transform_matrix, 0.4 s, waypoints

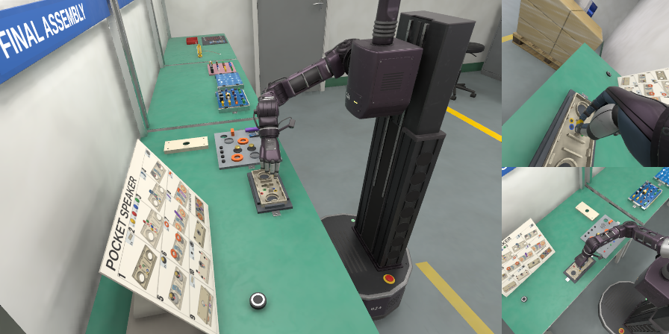R 424 146 57, 0 0 -100, 13 99 0, 1, tips 12 30 105, 13 49 106, 5 37 59, -8 34 53, -18 33 48. Base. Camera 590 924 624, -10 -82 -56, -99 15 -5
matrix: -0.991 0.131 -0.004 0.424 0.132 0.991 -0.001 0.146 0.004 -0.002 -1.000 0.057; gripper: 0.001; thumb: 0.012 0.030 0.105; index: 0.013 0.049 0.106; middle: 0.005 0.037 0.059; ring: -0.008 0.034 0.053; little: -0.018 0.033 0.048
base: 0.000 0.000 0.000

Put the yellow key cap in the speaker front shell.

matrix: -0.996 0.084 0.001 0.426 0.084 0.996 0.005 0.168 -0.001 0.005 -1.000 0.039; gripper: 0.000; thumb: 0.013 0.036 0.103; index: 0.014 0.043 0.104
